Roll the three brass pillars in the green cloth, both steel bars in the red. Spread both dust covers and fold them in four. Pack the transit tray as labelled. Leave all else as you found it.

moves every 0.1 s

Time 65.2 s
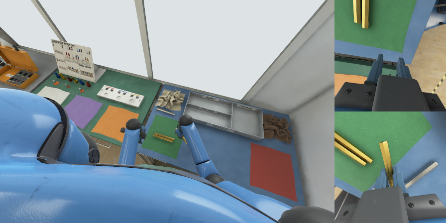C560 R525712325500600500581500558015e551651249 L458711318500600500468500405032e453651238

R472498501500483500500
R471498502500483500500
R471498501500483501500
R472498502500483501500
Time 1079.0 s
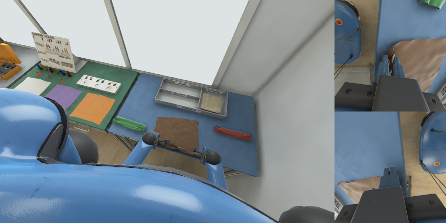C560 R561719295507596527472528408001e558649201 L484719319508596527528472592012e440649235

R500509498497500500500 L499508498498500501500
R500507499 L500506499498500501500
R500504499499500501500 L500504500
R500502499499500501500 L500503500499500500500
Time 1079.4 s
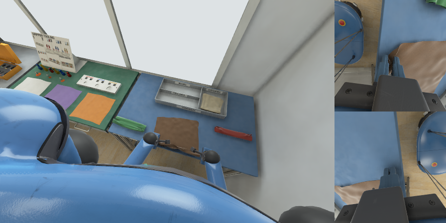C559 R561723295507597524472525407001e557649202 L484722318507597524529475592012e440649236

L499502499
hold
hold
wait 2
L500500500499500500500
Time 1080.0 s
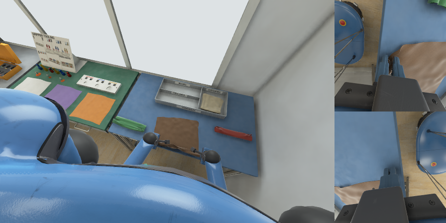C559 R561723294506597523472524407001e557650202 L483722318507597523529475593012e441649236

R499500499499500500511 L500500499498500501510
R499501497497500500500 L499500497498500501500
R499501497496500501521 L499501496497500501500
R499500496496500501500 L499501496496500501500
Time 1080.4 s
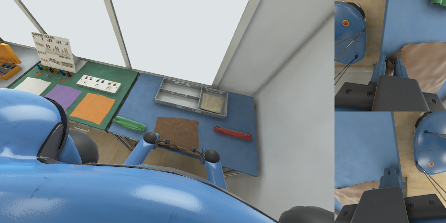C560 R561723294506598520472521406001e557650203 L483723317506598520529479593022e441649237

R499500495496500501531 L499500496496500501510
R498501496496500501500 L499500496496500501500
R499501496496500501513 L499500496496500501510
R499500495496500502500 L498501496496500501500
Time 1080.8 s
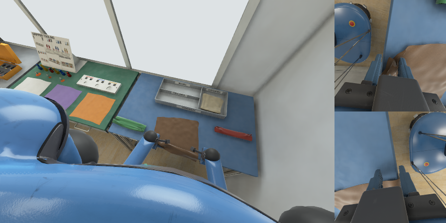C559 R560723292504599514471515405043e557650205 L483723315505599514529485594043e442650238

R499500496496500502508 L498500496496500502508
R499498496496500501500 L499498496496500502500
R499495496496500501503 L499496496496500501503
R500491497496500501500 L498492497496500501500
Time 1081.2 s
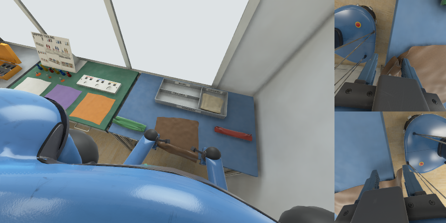C560 R560722290502600508471508405054e557651206 L482722313503600508529491595054e443650239

R501488497496500501500 L497488498496500501500
R501486497496499501500 L497485498496500501500
R501485498496498501500 L497485499496501502500
R504485501497495501500 L496486504497503501500
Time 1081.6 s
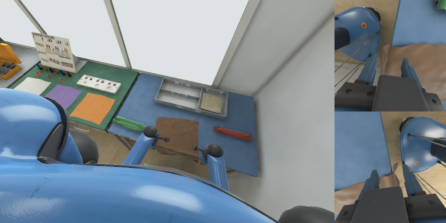C559 R560717289500600502472502404054e556651208 L481716312501600502530498595054e444651240

R506487504498491501500 L495486509498506501500
R509488508499487500500 L493487513499509501500
R511488511499484500500 L492488516500511500500
R511488512499483500500 L492488518500511500500
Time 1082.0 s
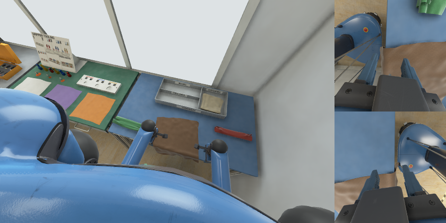C559 R564711292499600500491500400054e555652212 L478710318500600501542499591054e447652243

R511488512500483500500 L492488518500511501500
R511489511500483500500 L492489517500511501500
R510489510500485499500 L492490515500510500500
R508492508500489499500 L494492512500508500500
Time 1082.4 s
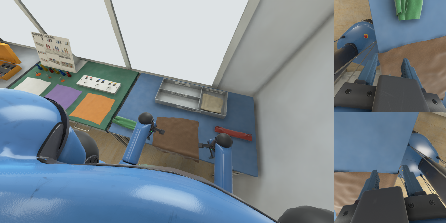C560 R569706297500600500516500401054e555653218 L474705325500600500556500583054e451653249

R505495505500492500500 L496495508500505500500
R502498502 L498498503
hold
hold
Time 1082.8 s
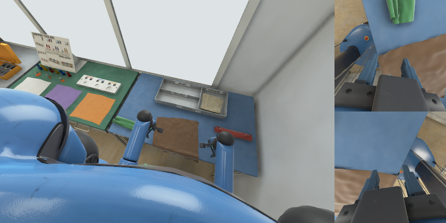C560 R570705298500600500523500403054e556653220 L473704327500600500560500580054e452653250

hold
hold
hold
hold
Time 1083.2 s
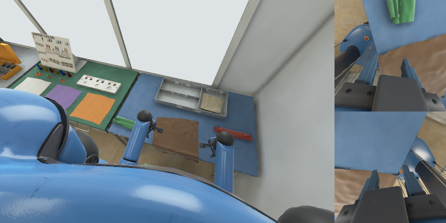C560 R570705298500600500523500403054e556653220 L473704327500600500560500580054e452653250

hold
hold
hold
hold
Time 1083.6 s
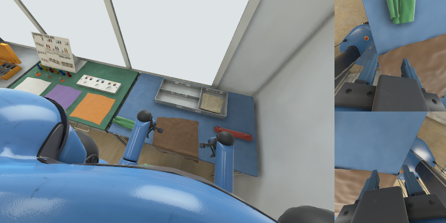C560 R570705298500600500523500403054e556653220 L473704327500600500560500580054e452653250

hold
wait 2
R500500501 L501500501500502500500
R500500503 L501500502500505500500
R499500505500501500500 L501500503500508500500
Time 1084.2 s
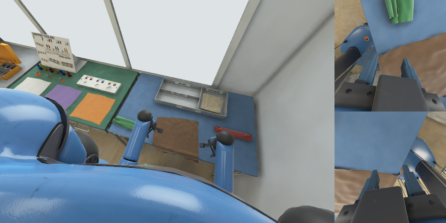C559 R570705299500600500523500403054e556653220 L473704328500600500563500578054e452653251

R498501507500502500500 L502501504500511500500
R497502509500502500500 L503502506500514500500
R497502510500502500500 L503502506500516500500
R497502511500502500500 L503502506500517500500
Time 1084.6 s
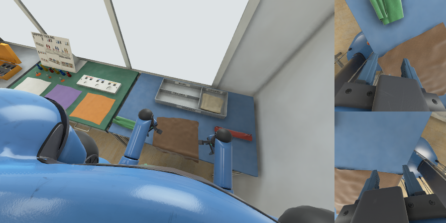C560 R569706302500600500520500402054e557653224 L474705330500600500577500564054e452653253

R497502511500503500500 L504502506500517500500
R497502511 L504502506500517500500
R497502511501502500500 L503502506500517500500
R497502511500503500500 L503502506501517500500
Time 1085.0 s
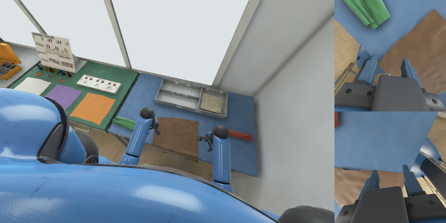C560 R568707307500600500516500401054e557653228 L476706333500600500591500541054e453653256

R497502511500503500500 L503502506501517500500
R498502511500502500500 L503502507500517500500
R498502510500502500500 L504502507500517500500
R497502511500502500500 L504502506500517500500
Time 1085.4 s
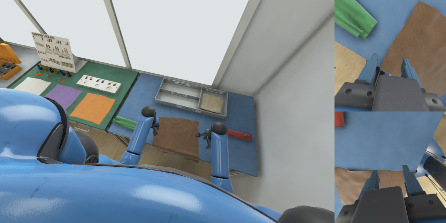C559 R567708312500600500512500401054e558653233 L478707336500600500599500516054e454653259

R497502511500503500500 L503502506500517500500
R497501511 L503502506500516500500
R497502511501502500500 L503502506500516500500
R497502511501503500500 L503502506500517500500
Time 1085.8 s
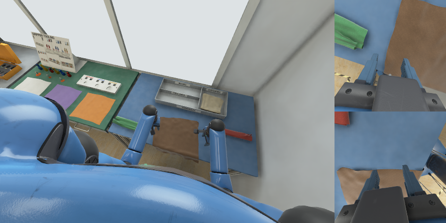C560 R565709317500600500509500400054e558653237 L479708338500600500600500490054e455653262

R497502511500503501500 L503502506500517500500
R497502510500502501500 L503502506500517500500
R497502511500502500500 L504502506501517500500
R497502511500503500500 L504502506501517500500
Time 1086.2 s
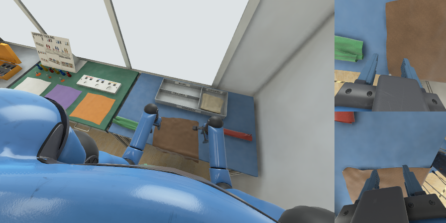C560 R564710322499600500505500400054e558653242 L480709341500600500593500464054e456653265

R497502511 L503502506500517500500
R498502511500502500500 L503502506500517500500
R498502511500503500500 L503502506500516501500
R497501511500503500500 L503502506500516501500
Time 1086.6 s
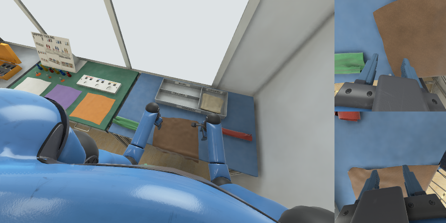C560 R563711327499600500501500400054e559652247 L482710344500600500581500442054e457653268

R497502510500502500500 L504502507500517500500
R497502511500502500500 L504502506500517500500
R497502511500502500500 L503502506500517500500
R497502511501502500500 L503502506500517500500
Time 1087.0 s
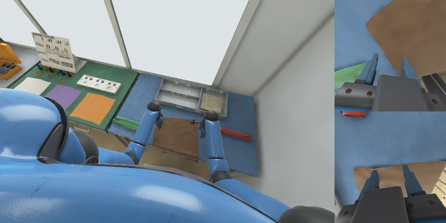C560 R562712332499600500498500400054e558651252 L483711346500600500563500422054e458653271

R497502510501503500500 L503501507500517500500
R497502510500503500500 L503502506500517500500
R497501511500502500500 L503502506500516500500
R497501511500502500500 L503502506500516500500
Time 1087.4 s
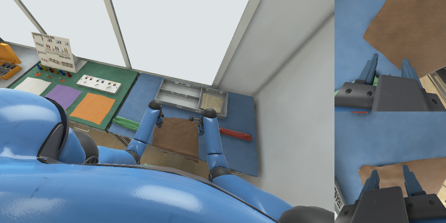C560 R560713336500600500494500400054e558649256 L485712349500600500541500409054e459652274

R498502511500502500500 L503502506500517500500
R498503511500503500500 L503502506501517500500
R497503511 L504503506501516500500
R497504509500502500500 L504504506500515500500
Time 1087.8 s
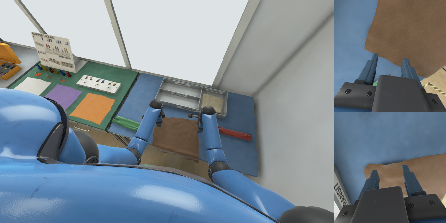C560 R559714341500600500490500400054e558647262 L486714352500600500517501401054e460652276

R497506508500502500500 L503506505500514500500
R497508507 L504509504500511500500
R497511506500501500500 L504512503500509500500
R498512505 L504513504500508500500
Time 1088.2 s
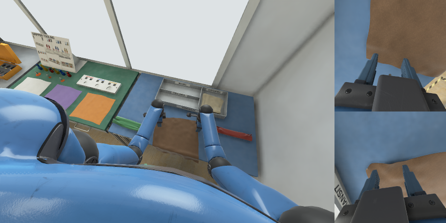C560 R558718345500600500488500401054e558646266 L488718354500600500498500400054e461651279

R498513504 L504513504500507500500
R498511504501501500500 L504512503500506500500
R498509504 L503510502500506500500
R499507502 L502506501501504499500
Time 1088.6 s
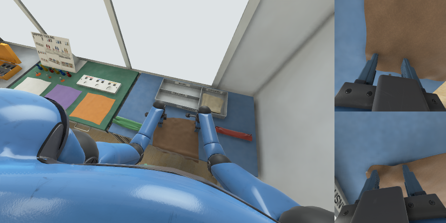C560 R557723346500600500487500401054e557644269 L490723356500600500488500401054e462650282

R499504501 L501504500501502499500
L501502500500501500500
hold
hold
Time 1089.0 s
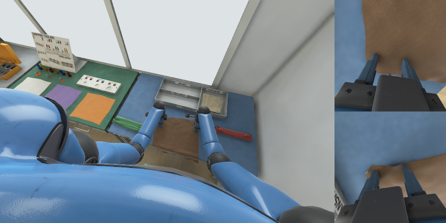C560 R557724347500600501487501401054e557644269 L490724356500600500486500401054e462650282

R500500500
hold
R500500500
R500501500 L499501500
R500502500
L500500500
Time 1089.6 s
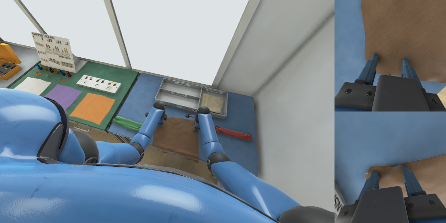C559 R557725347500600501487501401054e557644270 L490725356500600500486500401054e462650282

R500501500
R500502500 L501501500
L500502500
hold
R500501500 L500502500
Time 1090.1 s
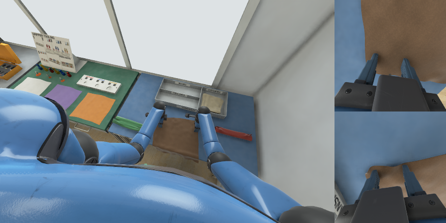C559 R557725347500600500487500401054e557644270 L490725356500600500486500401054e462650283

hold
R501502500 L501501501
R502502501500501500500 L502500503500501500500
R504502503 L505501506
R507502505500501500500 L507501509500501500500
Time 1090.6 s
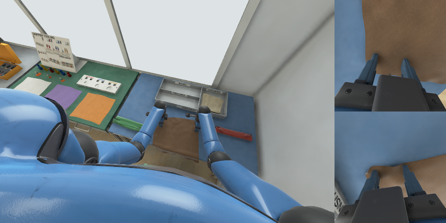C559 R558725348500600500486500401054e558643271 L492725358500600500485500401054e464650284

R508502505500502500500 L508500510500502500500
R508502506500502500500 L509501511500502500500
R508502506500502500500 L509501511500502500500
R508501506500502500500 L509500511500502500500
